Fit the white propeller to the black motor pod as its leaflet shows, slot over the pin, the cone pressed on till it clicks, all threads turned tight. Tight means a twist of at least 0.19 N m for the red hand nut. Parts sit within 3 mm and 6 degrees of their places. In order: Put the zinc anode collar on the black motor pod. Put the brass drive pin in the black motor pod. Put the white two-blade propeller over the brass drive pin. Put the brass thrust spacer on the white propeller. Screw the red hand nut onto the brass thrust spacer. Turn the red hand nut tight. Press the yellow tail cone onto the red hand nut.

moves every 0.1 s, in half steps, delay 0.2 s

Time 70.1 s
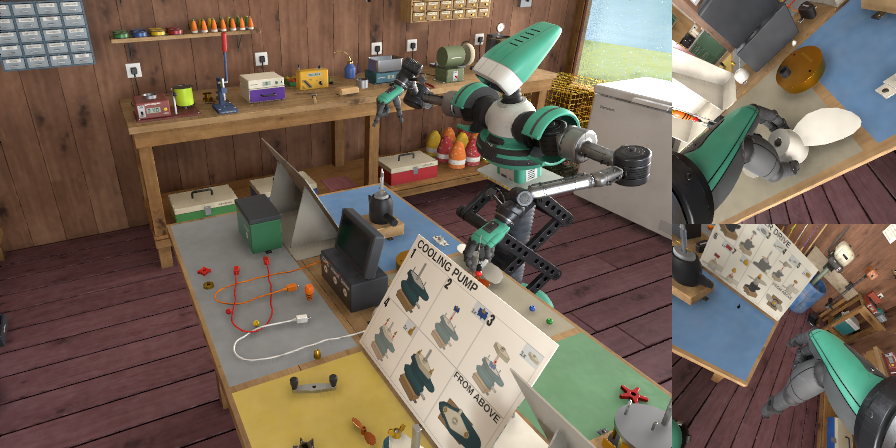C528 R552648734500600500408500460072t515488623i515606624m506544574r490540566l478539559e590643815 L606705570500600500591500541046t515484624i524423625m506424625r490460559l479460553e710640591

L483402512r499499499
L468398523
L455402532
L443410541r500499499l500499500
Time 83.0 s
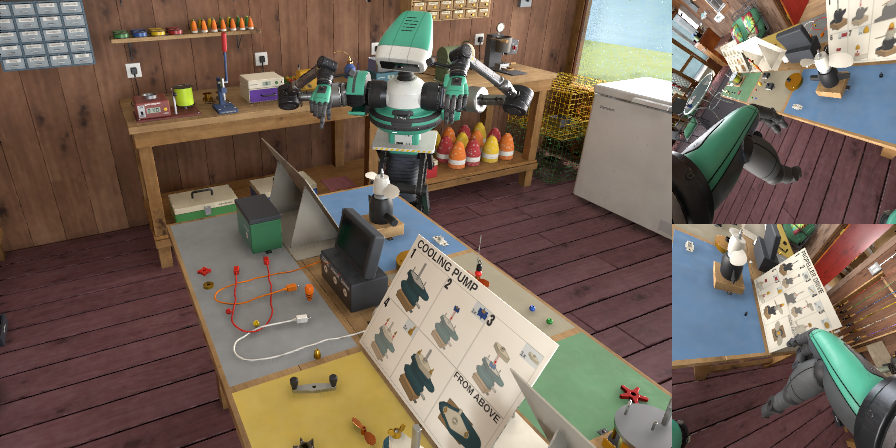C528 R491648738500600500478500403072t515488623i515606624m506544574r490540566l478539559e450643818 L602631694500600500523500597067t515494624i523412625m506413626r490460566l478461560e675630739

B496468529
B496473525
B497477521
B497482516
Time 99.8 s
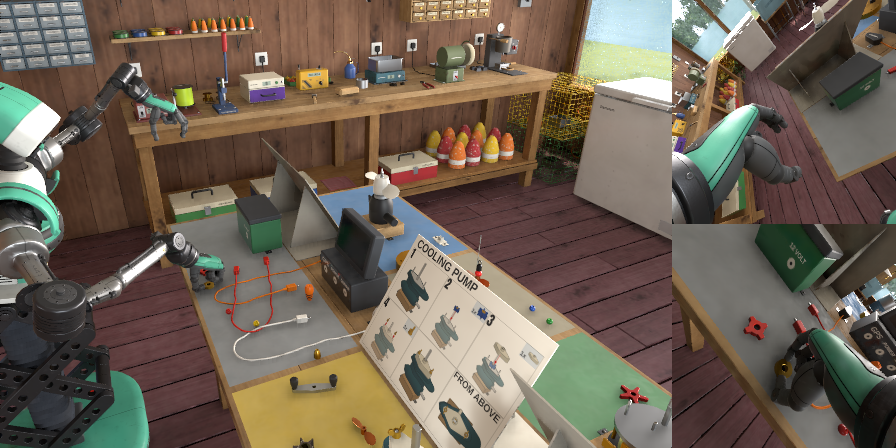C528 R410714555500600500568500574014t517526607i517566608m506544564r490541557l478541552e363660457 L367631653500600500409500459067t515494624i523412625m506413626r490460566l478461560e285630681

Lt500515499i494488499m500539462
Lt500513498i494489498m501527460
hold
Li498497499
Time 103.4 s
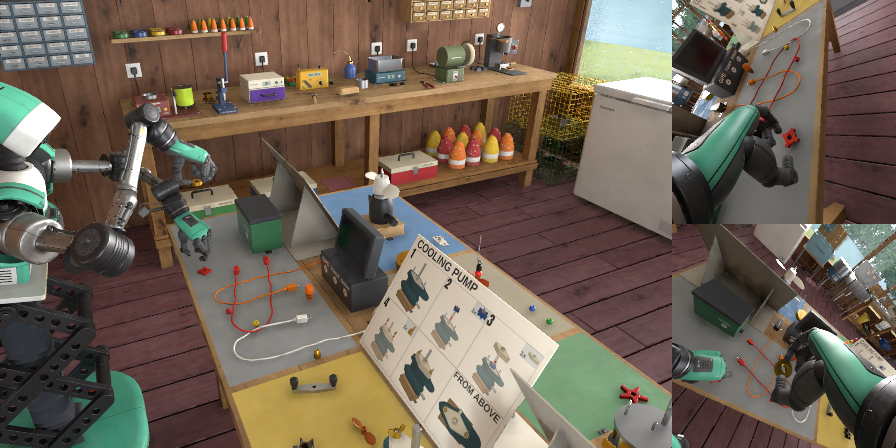C528 R411635557500600500591500542014t517526607i517566608m506544563r490542556l478541551e381638478 L398703577500600500415500553023t516479607i517427607m506457574r490460566l479461560e323660656

L514512495
L525524492
L531538489500498500500
L527540492
L518536494
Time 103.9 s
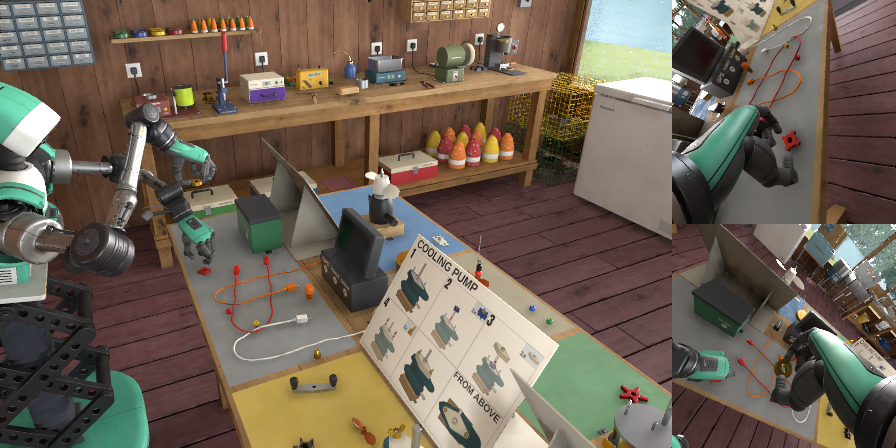C528 R411635557500600500591500542014t517526607i517566608m506544563r490542556l478541551e381638478 L400705576500600500415500553023t516479607i517427607m506457574r490460566l479461560e325661654

L506524497
L500514500
L500508500
L500504500
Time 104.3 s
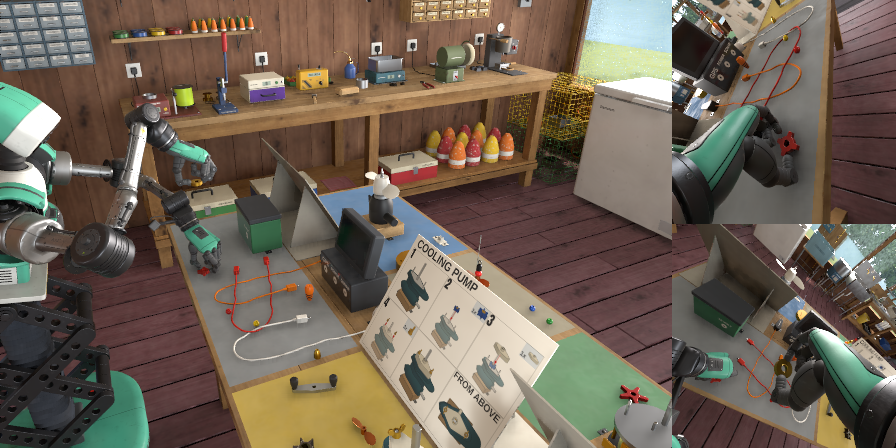C528 R411635557500600500591500542014t517526607i517566608m506544563r490542556l478541551e381638478 L404712575500600500415500553023t516479607i517427607m506457574r490460566l479461560e326664650

hold
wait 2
Lt501495500i501505500
hold
L500500500i500505500
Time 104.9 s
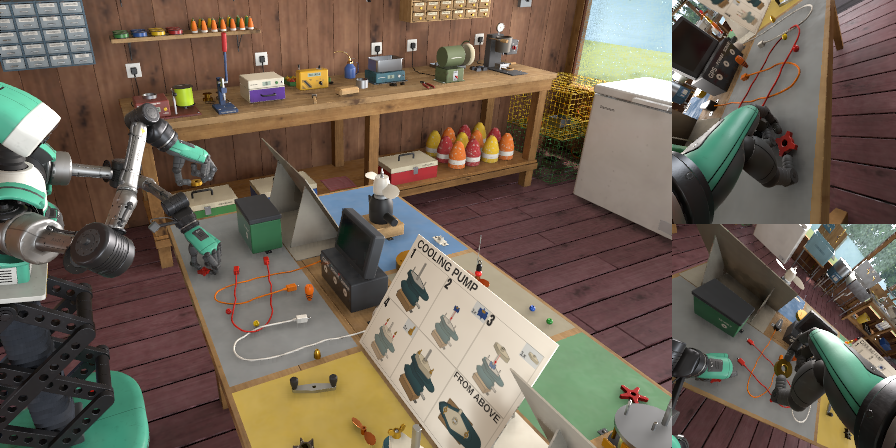C528 R411635557500600500591500542014t517526607i517566608m506544563r490542556l478541551e381638478 L404713575500600500415500553023t516479607i517427607m506457574r490460566l479461560e326665650

Lt500498500i500505500
Li500505500
Lt500498500i501505500
Lt500497500i500505500
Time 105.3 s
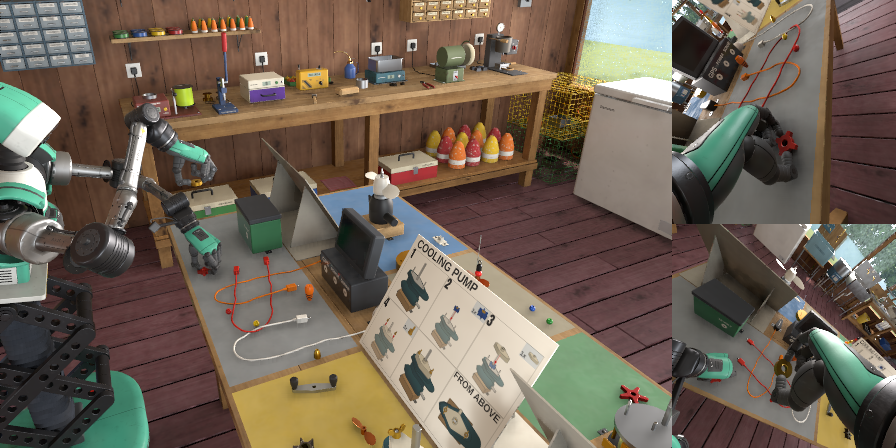C528 R411635557500600500591500542014t517526607i517566608m506544563r490542556l478541551e381638478 L404713575500600500415500553015t517474607i517433608m506457574r490460566l479461560e326665650

Lt500499499i500502499
Lt500495497i501505497m500500498r500500498l500500498
Lt501490496i502509495m500500497r500500497
Lt501489496i502511495m500500497r500500497l501500497
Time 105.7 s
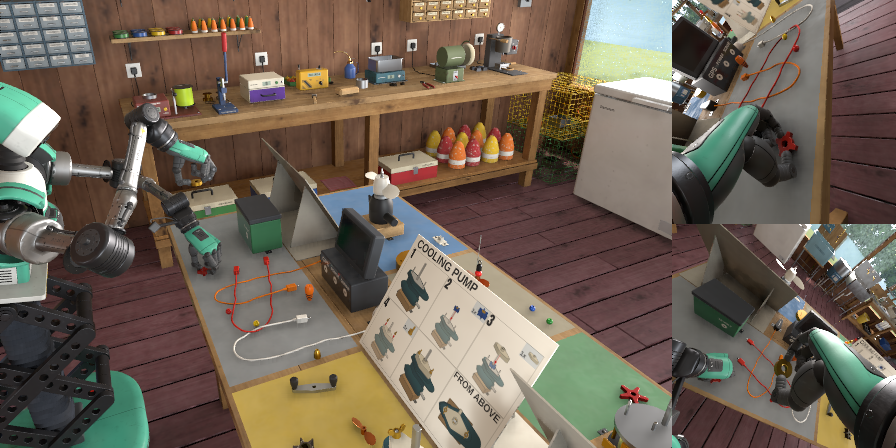C528 R411635557500600500591500542014t517526607i517566608m506544563r490542556l478541551e381638478 L404713575500600500415500553012t517473607i518436608m506457574r490460566l479461560e326665650

Lt500494498i501507497m500500497r500500497
Lm500500497r500500497l501499497
Lm500500497r500500497
Li501508496m500500497r500500497l500500498
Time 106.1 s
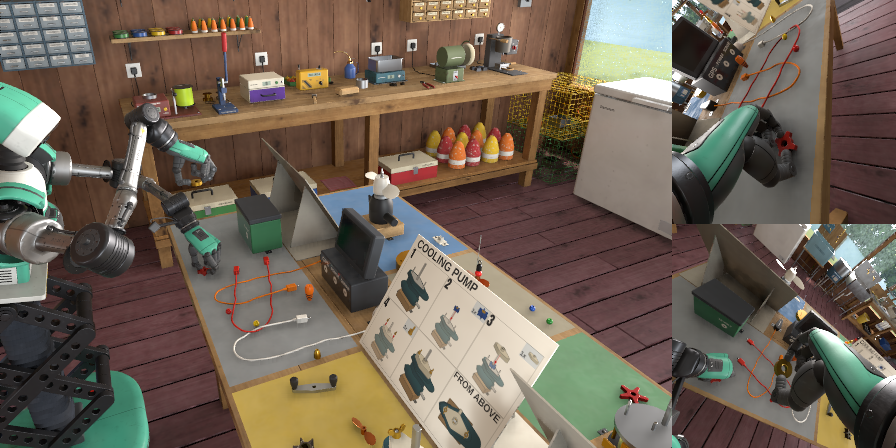C528 R411635557500600500591500542014t517526607i517566608m506544563r490542556l478541551e381638478 L404713575500600500415500553011t517472606i518436608m506457571r490460563l479461557e326665650

Lm500500497r500499497l500500498
hold
Lt501494497m500499497r500499498l500499498
hold
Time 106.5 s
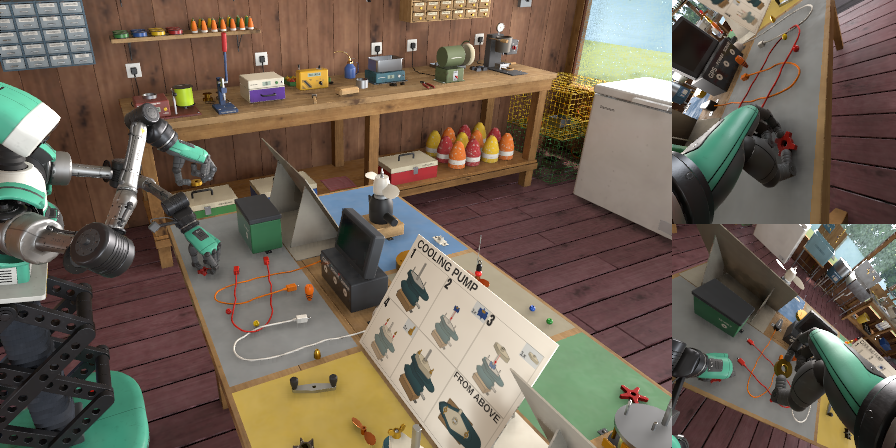C528 R411635557500600500591500542014t517526607i517566608m506544563r490542556l478541551e381638478 L404713575500600500415500553010t517472607i518436608m506457567r490460559l479460554e326665650

L498496502500498500500
L495478510500494500500t500494497m500499499r499499499l500499499
L490456523500488500500
L480434544500480500500i502509496r499499499e481468540
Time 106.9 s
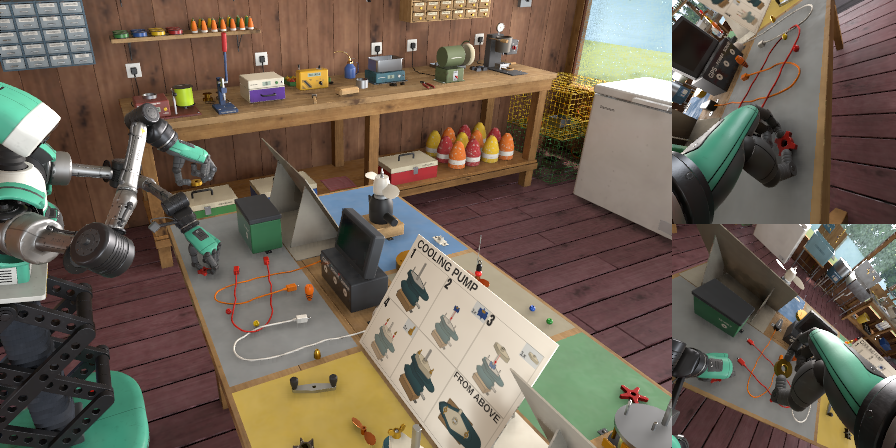C528 R411635557500600500591500542014t517526607i517566608m506544563r490542556l478541551e381638478 L404713575500600500415500552011t518472607i518436608m506456563r491459557l479459552e326664650

L469424563500474500500t500493497r500499499e470462553
L464418575500472500500t500492496i502510495e461462558
L461420578500472502500t500491495i502511494r500499500e457464554
L461420580500472502500t500489495i502513494
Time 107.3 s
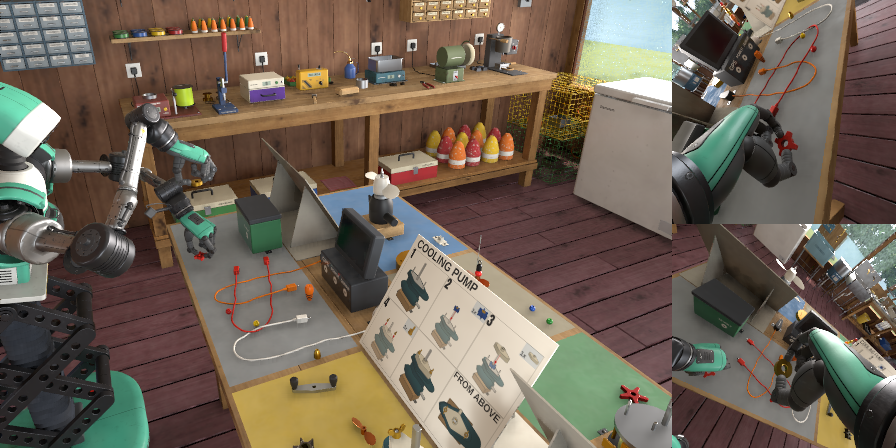C528 R411635557500600500591500542014t517526607i517566608m506544563r490542556l478541551e381638478 L400702583501600500409500541011t518472607i518436608m506455563r490458556l478458551e322659657

L461420580500472502500
L463422582500470502500
Rt499507496r500501499 L461422582500470502500
L461422584502472502500
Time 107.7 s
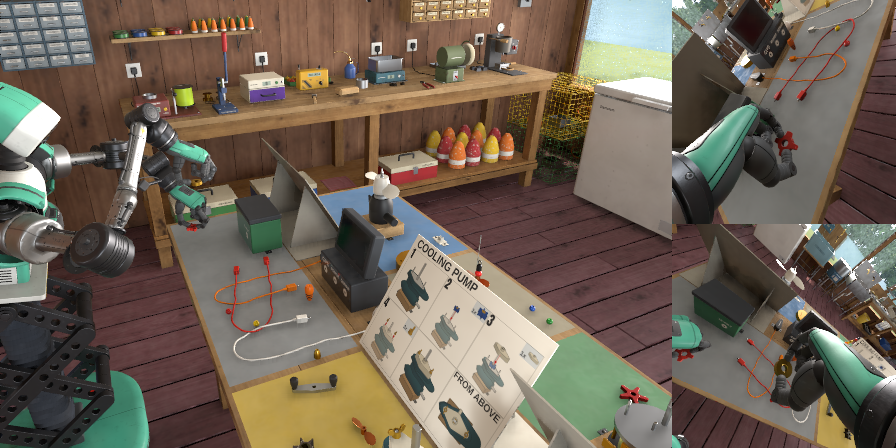C528 R411635557500600500591500542014t517526607i517566608m506544563r490542556l478541551e381638478 L392685599501600500403501522011t518471607i518436608m506455563r490457556l478458551e313652668

L461422584502472502500e449460533
L461422582500472502500e450460528
L461422582500470502500e450462524
L461422582500470502500
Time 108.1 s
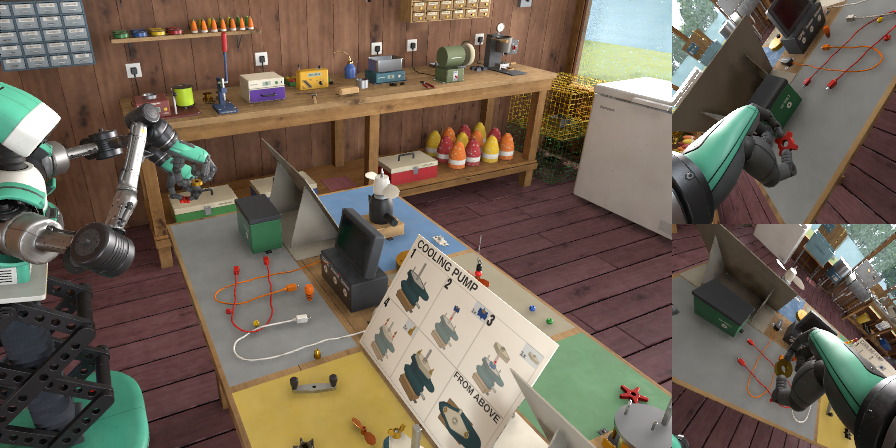C528 R411635557500600500591500542014t517526607i517566608m506544563r490543556l478541551e381638478 L386672614501600500400501505011t518471607i518436608m506455563r490457556l478458551e302646675

L463420584500472502500
L461422584500472502500
L463424582502472502500
L464428575502474500500
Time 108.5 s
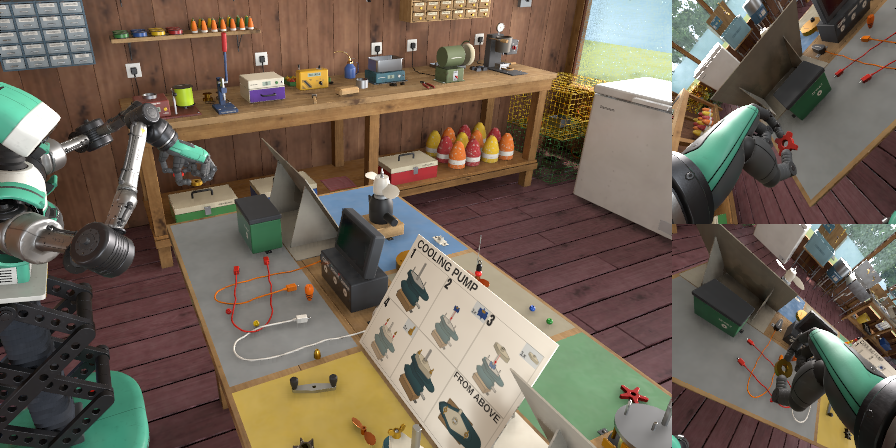C528 R411635557500600500591500542014t516526607i517566608m506544563r490543556l478541551e381638478 L377654633501600499402500482011t518471607i518436608m506455563r490457556l478458551e292639680

L470436567500476500500
L474450552500482502500
L483464536500486502500
L492482519
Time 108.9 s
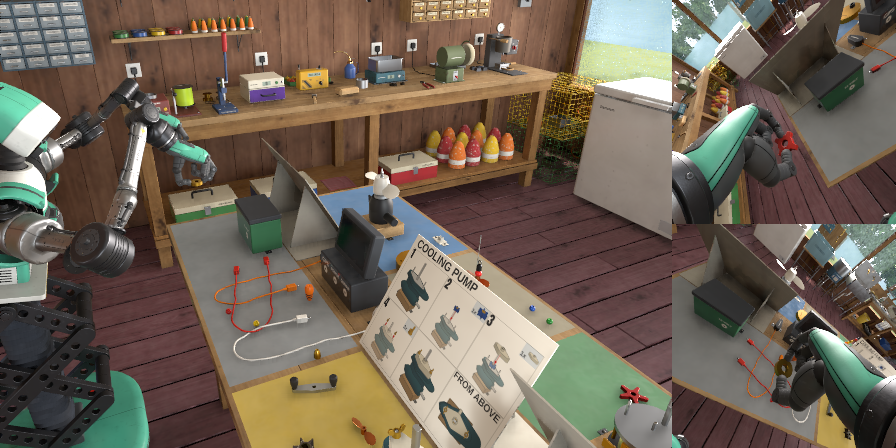C528 R411635557500600500591500542014t516526607i517566608m506544563r490543556l478541551e381638478 L369640648501600500407501464011t518471607i518436608m506455563r490457556l478458551e285634682

hold
hold
hold
B500501499
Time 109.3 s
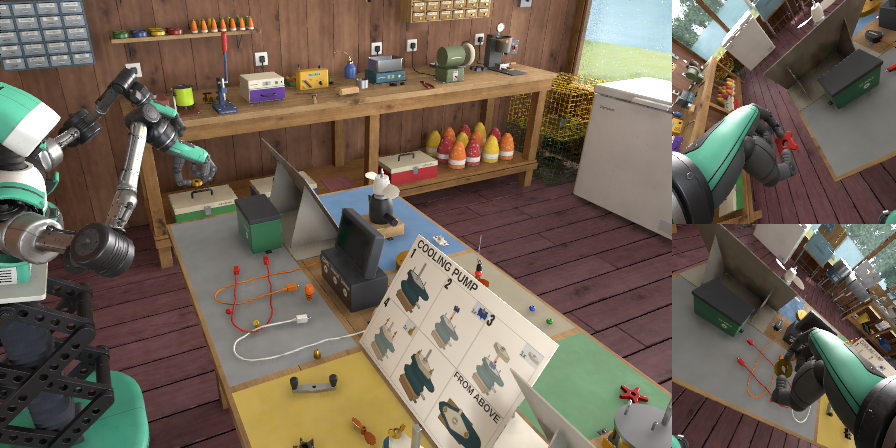C528 R411635557500600500591500542014t516526607i517566608m506544563r490543556l478541551e381638478 L367636653500600499409500458011t518471607i518436608m506455563r490457556l478458551e284633682

B499505496
B499510491
B499516485
B498521480
B497527474
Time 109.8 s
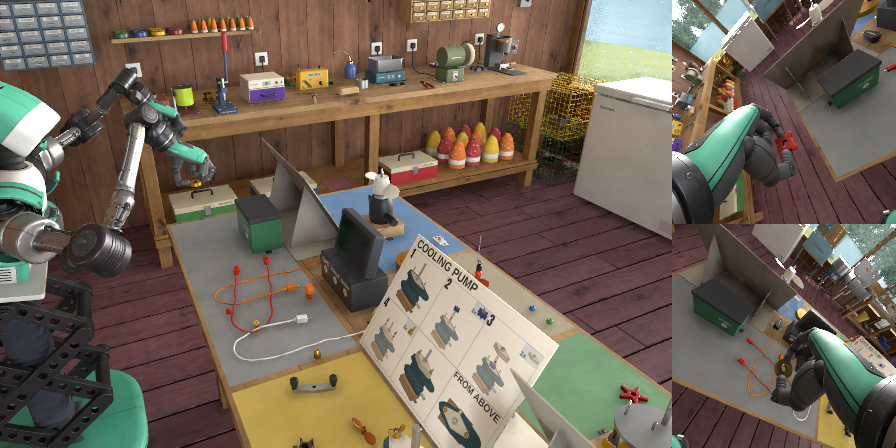C528 R410635557500600500591500541014t516526607i517566608m506544563r490543556l478541551e379638479 L368635653500600500408500460011t518471607i518436608m506455563r490457556l478458551e285633683

B497532469
B498537465
B497542461
B497547456
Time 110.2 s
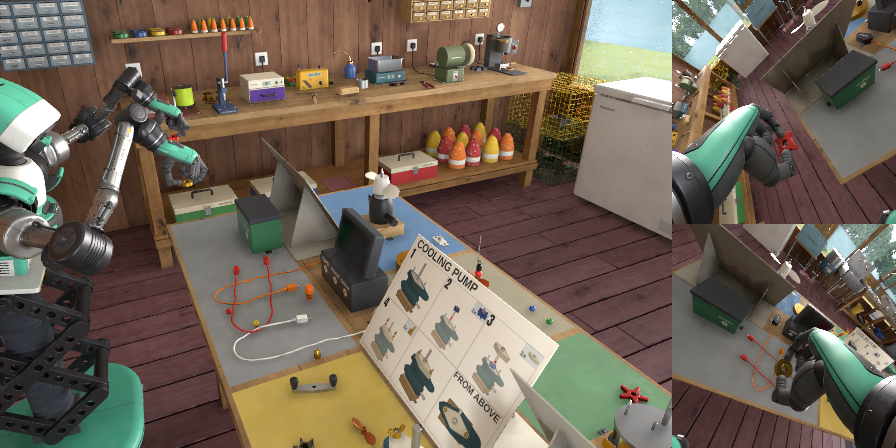C528 R404635556500600500594500533014t516526607i517566608m506544563r490543556l478541551e369638481 L369635656500600500406500467011t518471607i518436608m506455563r490457556l478458551e289633691

B496551452
B497554449
B496557446
B497560443
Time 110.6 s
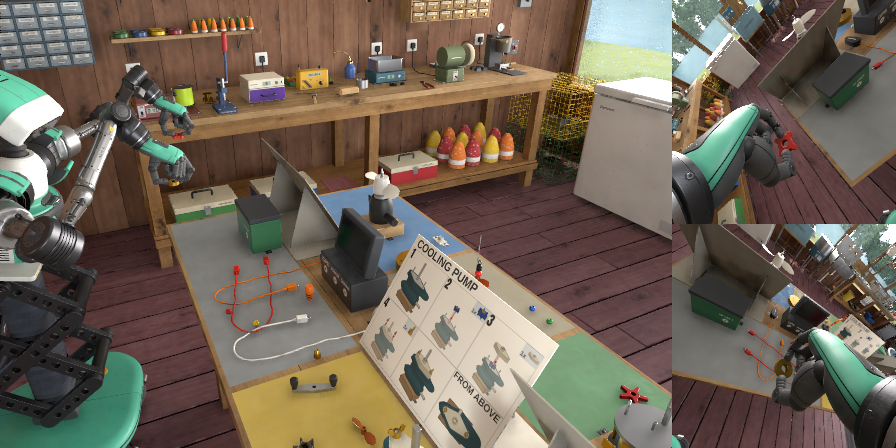C528 R395635558500600500598500521014t516526607i517566608m506544563r490543556l478541551e351638487 L373636661500600500402500479011t518471607i518436608m506455563r490457556l478458551e297633705

B496563441
B497565439
B496566438
B496567437
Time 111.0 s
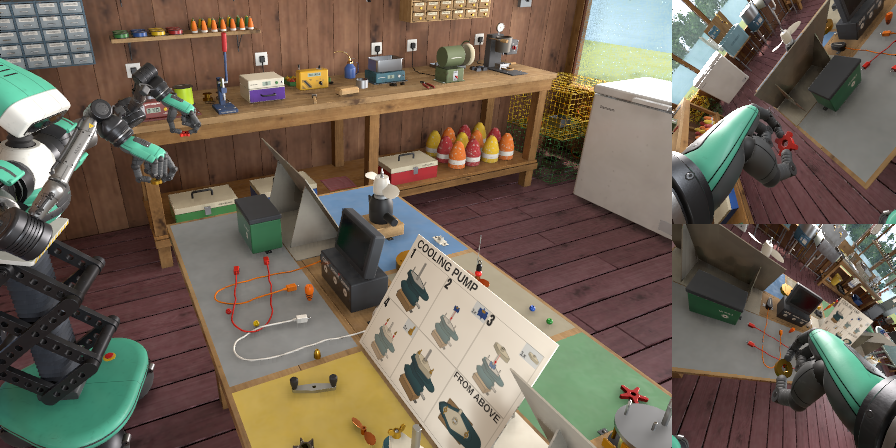C528 R383635561500600500600500505014t516526607i517566608m506544563r490543556l478541551e329638498 L378635666500600500400500495011t518471607i518436608m506455563r490457556l478458551e310633722

B496568436
B497569436
B497568436
B496567437
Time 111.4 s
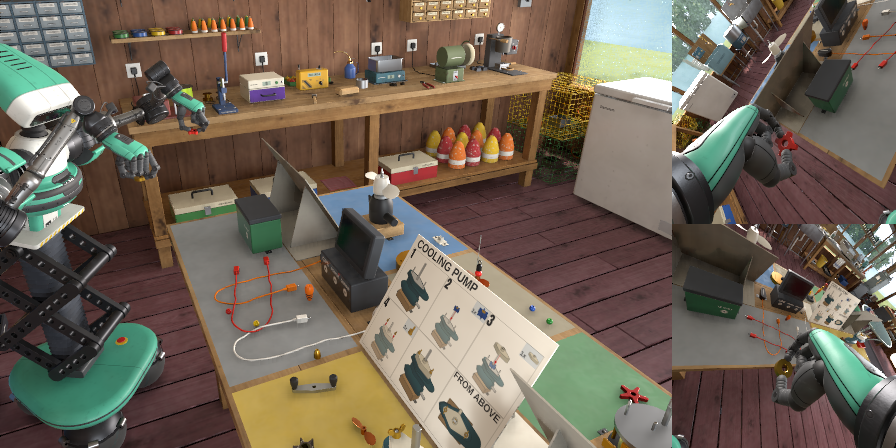C528 R372635566500600500599500490014t516526607i517566608m506544563r490543556l478541551e306638514 L383635671500600500401500511011t518471607i518436608m506455563r490457556l478458551e327633738

B496565438
B497563440
B497561443
B496559445
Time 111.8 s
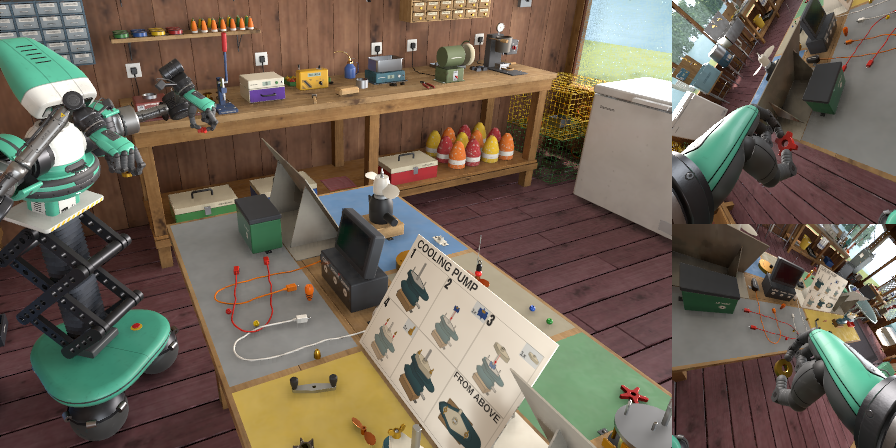C528 R360635575500600500595500470014t516526607i517566608m506544563r490543556l478541551e286638534 L392635675500600500405500530011t518471607i518436608m506455563r490457556l478458551e347633751

B496555448
B497552451
B497548456
B497543459
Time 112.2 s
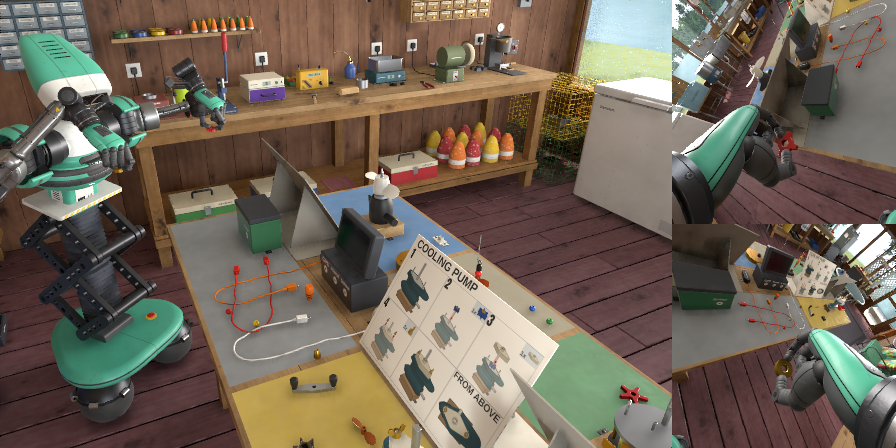C528 R352635583500600500590500456014t516526607i517566608m506544563r490543556l478541551e273638554 L399636678500600500411500545011t518471607i518436608m506455563r490457556l478458551e367633759

B497538464
B497534468
B497529473
B498523478
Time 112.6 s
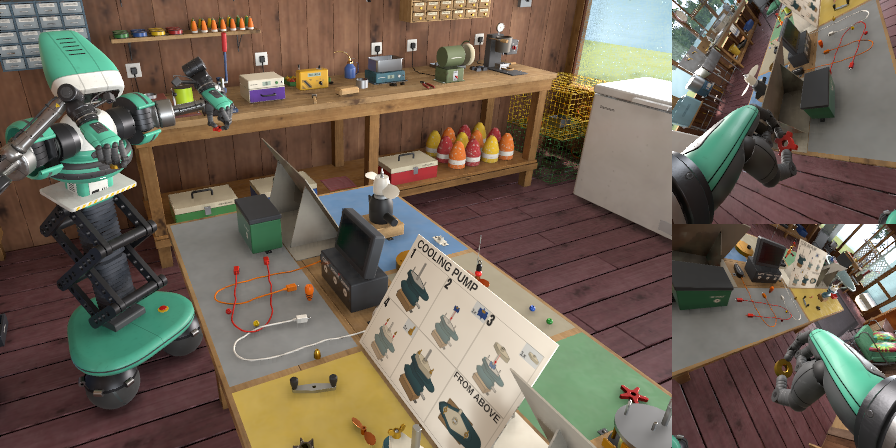C528 R347635590500600500584500446014t516526607i517566608m506544563r490543556l478541551e264638571 L404636678500600500416500554011t518471607i518436608m506455563r490457556l478458551e382633763

B499518483
B499512489
B499506494
B500503498
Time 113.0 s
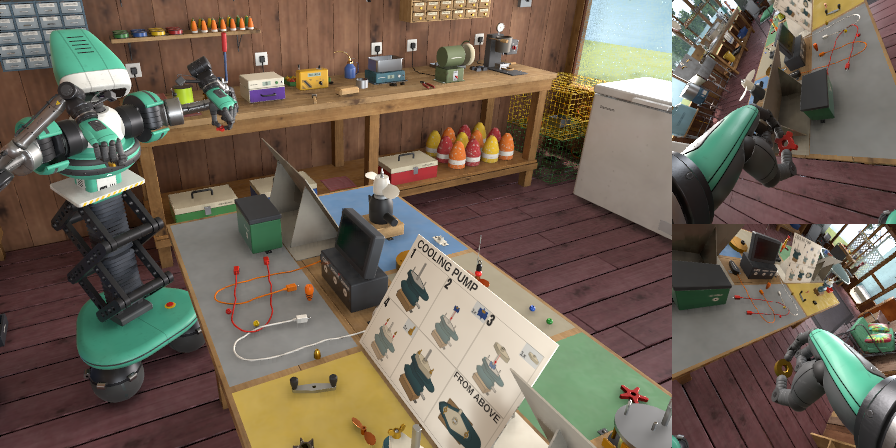C528 R344635593500600500581500441014t516526607i517566608m506544563r490543556l478541551e261638580 L407636678500600500419500559011t518471607i518436608m506455563r490457556l478458551e391633764

B501505498
B502509498
B503514496
B504518495
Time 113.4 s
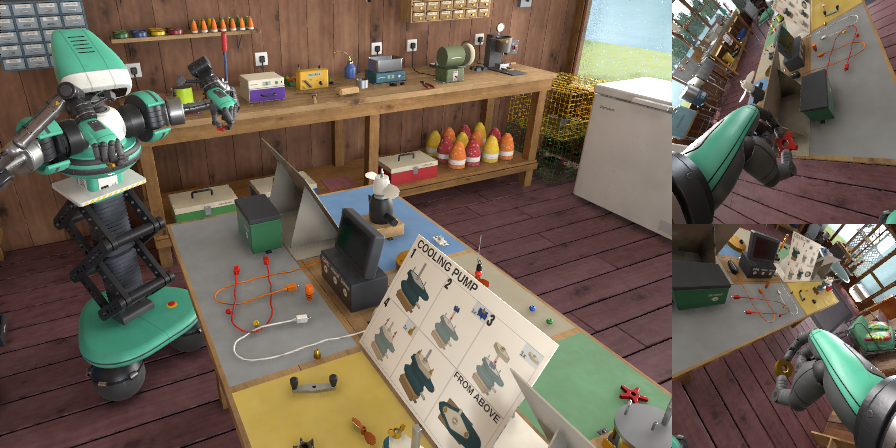C528 R344635594500600501580500440014t516526607i517566608m506544563r490543556l478541551e261638583 L407635678500600500420500560011t518471607i518436608m506455563r490457556l478458551e393633765

B505523493
B506528492
B508533491
B509537490
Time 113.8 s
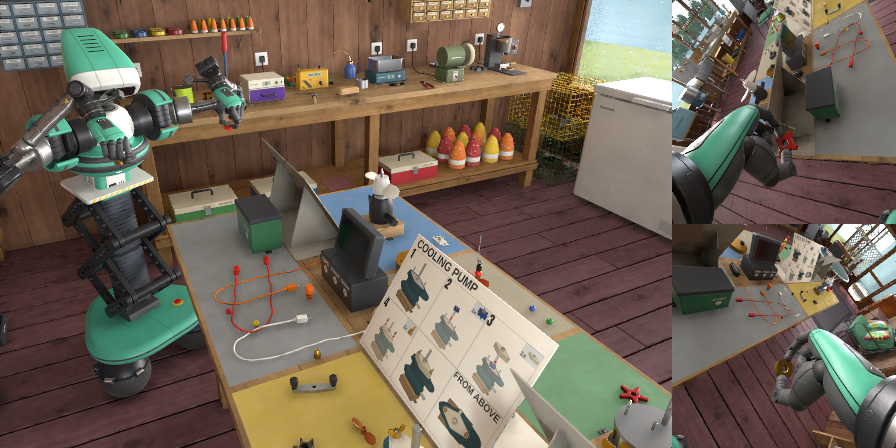C528 R348635598500600500580500439014t516526607i517566608m506544563r490543556l478541551e264638587 L412636681500600500421500561011t518471607i518436608m506455563r490457556l478458551e399633768

B510541488
B510546486
B511550486
B512553485
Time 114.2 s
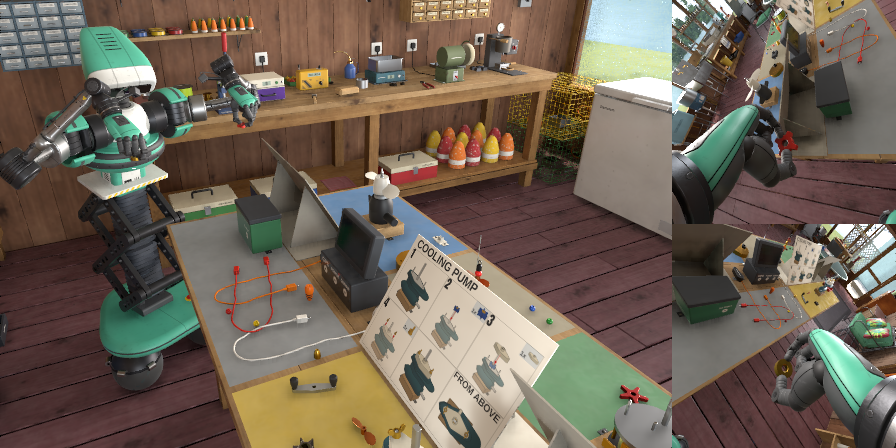C528 R358635606500600500577500437014t516526607i517566608m506544563r490543556l478541551e272638598 L425636688500600500423500564011t518471607i518436608m506455563r490457556l478458551e412633774

B513556484
B514560482
B515563482
B516566481
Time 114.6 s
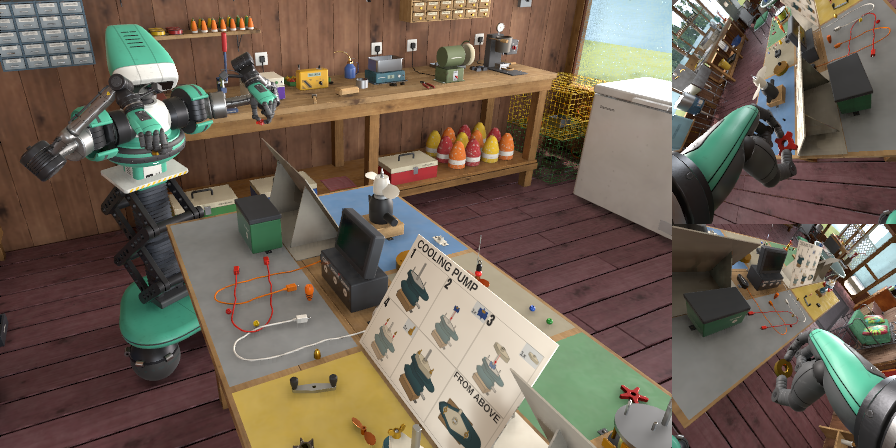C528 R370635617500600500575500433014t516526607i517566608m506544563r490543556l478541551e284638612 L440635696500600500426500567011t518471607i518436608m506455563r490457556l478458551e431633782

B516568480
B516571479
B517573479
B518575479
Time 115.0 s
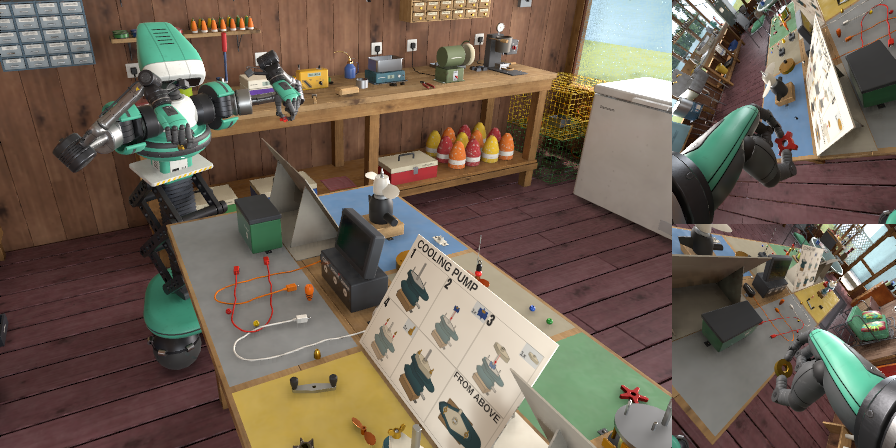C528 R384635628500600500571500430014t516526607i517566608m506544563r490543556l478541551e300638629 L458635703500600500429500570011t518471607i518436608m506455563r490457556l478458551e456633791

B518576478
B518577477
B519578477
B519578478
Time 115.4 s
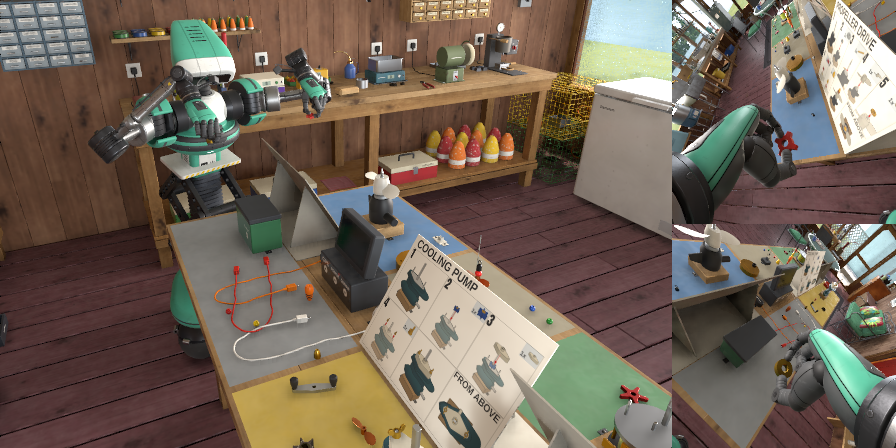C528 R406635643500600500566500425014t516526607i517566608m506544563r490543556l478541551e319638647 L485636713500600500434500575011t518471607i518436608m506455563r490457556l478458551e485633800

B519578477
B518579477
Lt500489495i503514493 B518579477
B518578478
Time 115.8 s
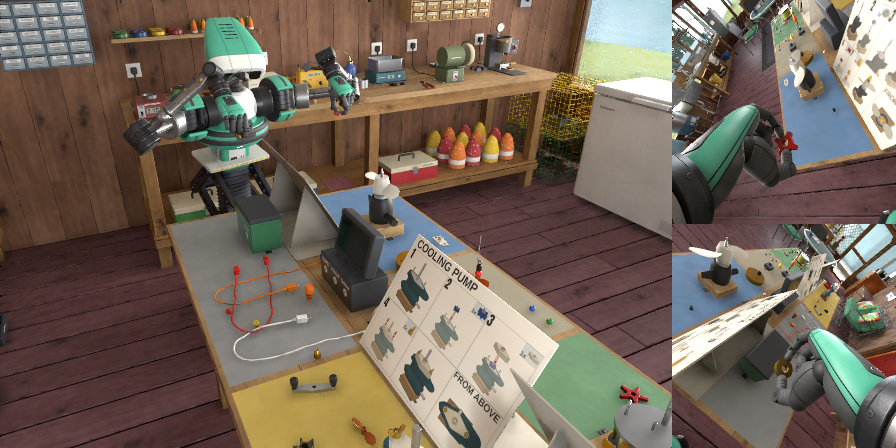C528 R424635654500600500562500422014t516526607i517566608m506544563r490543556l478541551e340638665 L507636720500600500438500579011t518471607i518436608m506455563r490457556l478458551e515633807

B519577478
B518576478
B518574478
B517572479
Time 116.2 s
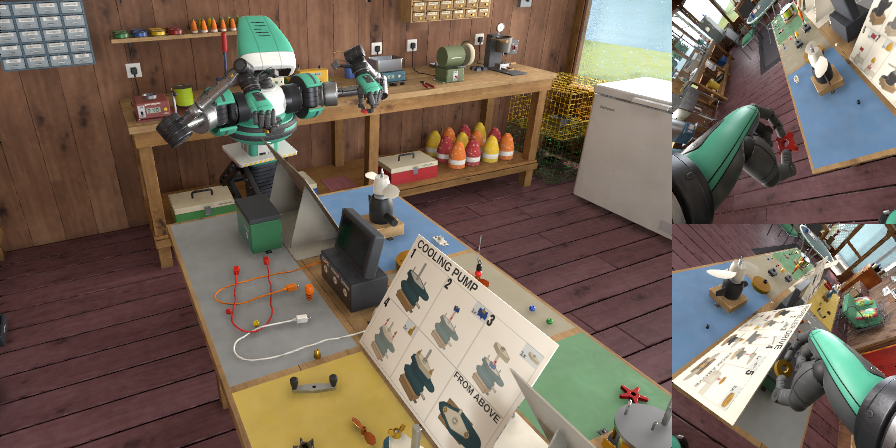C528 R448635667500600500556500417014t516526607i517566608m506544563r490543556l478541551e362638682 L535635726500600500444500583011t517471607i520437608m506455563r490457556l478458551e546633812

B517570480
B516568480
B515566481
B514563482
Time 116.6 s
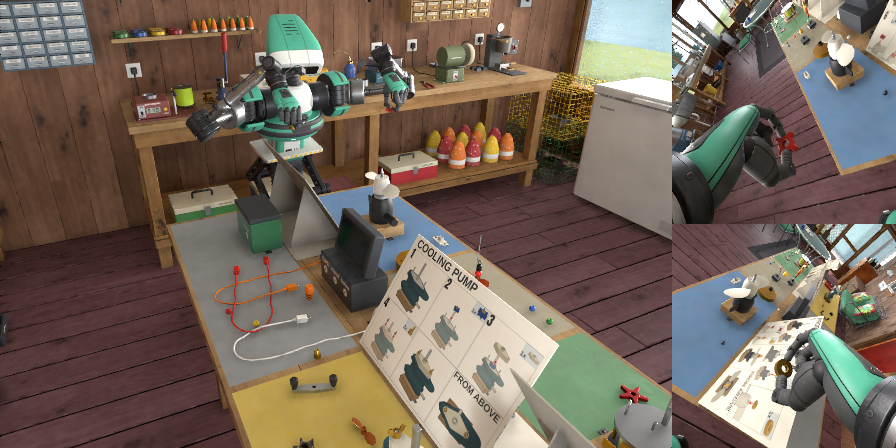C528 R468635676500600500551500414014t516526607i517566608m506544563r490543556l478541551e384638696 L559636730500600500449500586011t517471607i520437608m506455563r490457556l478458551e575633815

B514559483
Rt501507497 B513556483
B512553485
B511549486
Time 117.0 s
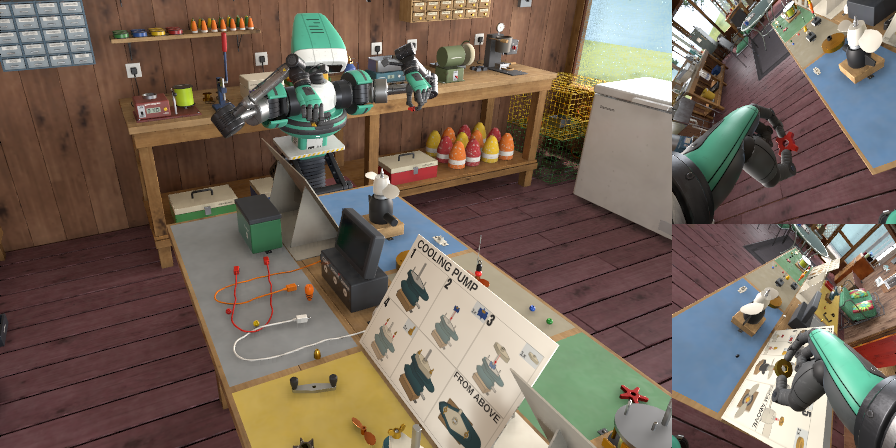C528 R486635683500600500547500412014t516526607i517566608m506544563r490543556l478541551e403638708 L580636732499600500454500589011t517471607i520437608m506455563r490457556l478458551e601633816

B511545487
B510541488
B508537489
Lt502489495 B507532491
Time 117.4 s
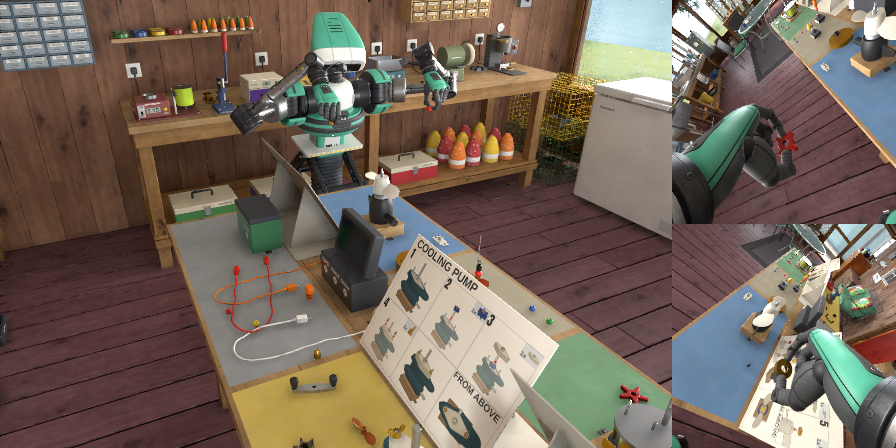C528 R500635688500600500543500410014t517526607i517566608m506544563r490543556l478541551e419638716 L596636733499600500457500590011t517471607i520437608m506455563r490457556l478458551e621633816

B506528492
B505523494
Lt501492497i499510495 B504519494
Lt501496498i499507496 B503514496
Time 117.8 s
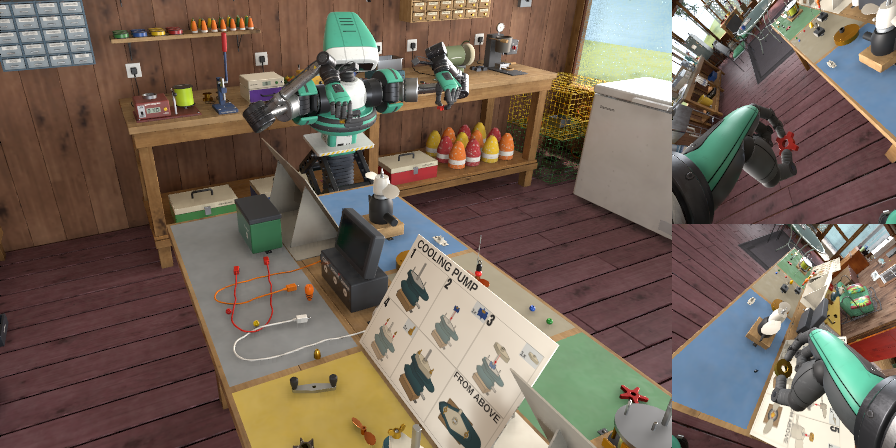C528 R510635690500600500541500409014t517526607i517566608m506544563r490543556l478541551e430638721 L606636733499600500460500591011t518472607i520437608m506455563r490457556l478458551e634633816

B502509497
hold
Li501507497 B501503497
B500505492
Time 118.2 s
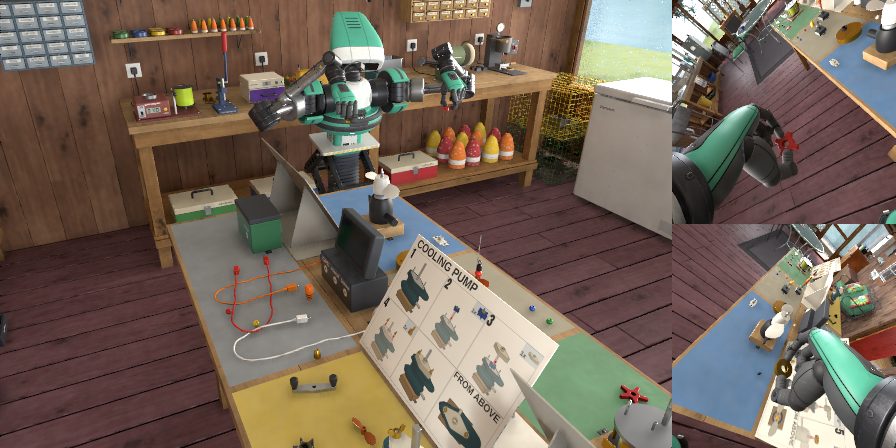C528 R513635691500600500540500408014t517526607i517566608m506544563r490543556l478541551e435638723 L610636733499600500460500592011t519472607i518437608m506455563r490457556l478458551e640633816

B500510484
B500515477
B501520469
B501524463
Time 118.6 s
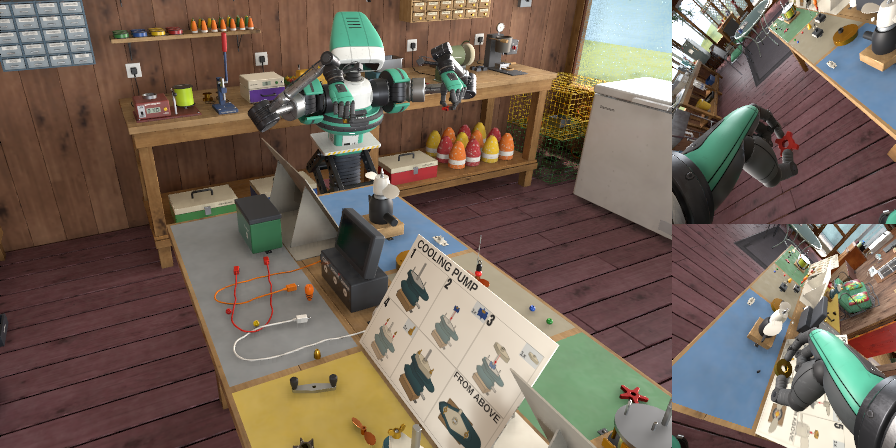C528 R511635692500600500537500407014t517526607i517566608m506544563r490543556l478541551e435638726 L609635731500600500463500593011t519472607i518437608m506455563r490457556l478458551e642633813

B501529456
B501533450
Lt499495498 B502537443
B502540438
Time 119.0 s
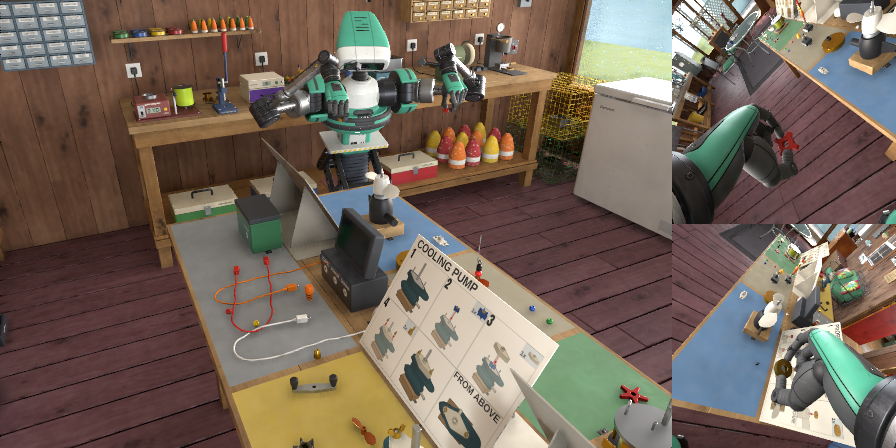C528 R506635697500600500527500404014t517526607i517566608m506544563r490543556l478541551e434638738 L608636725500600500474500596011t519472607i518437608m506455563r490457556l478458551e649633804

B503544432
B503547428
B504550424
B504552420
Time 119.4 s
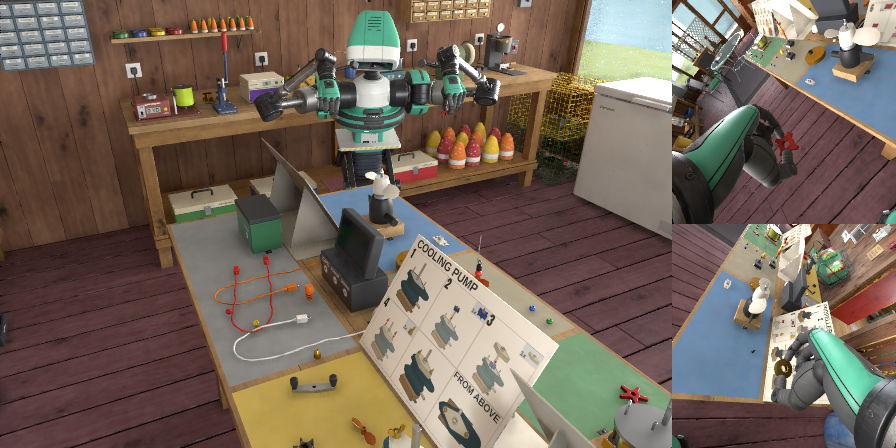C528 R501635704500600500512500401014t517526607i517566608m506544563r490543556l478541551e435638757 L605635716500600500489500599011t519472607i518437608m506455563r490457556l478458551e659633786

B504555416
B504556414
B504557412
B505558410
